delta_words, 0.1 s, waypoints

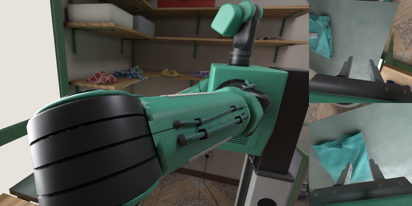R -95 495 733, -18 98 13, -34 6 -94, 46. L -179 481 518, -2 89 45, -30 42 -86, 41. Base. Camera 1387, 1 28 96, 100 -5 0

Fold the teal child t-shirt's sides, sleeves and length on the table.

R left 2 down 4 tipaway 0 L down 1 near 1 tipaway 0 B500500500
